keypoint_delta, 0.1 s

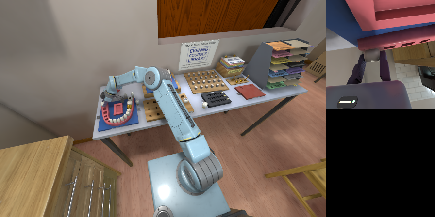R -408 569 495, -59 76 -28, 41 -1 -91, 33. Base. Head -14 51. Camera 1534, 0 78 63, 100 0 0

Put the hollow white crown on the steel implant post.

R500503500502500494498500504 B500500500
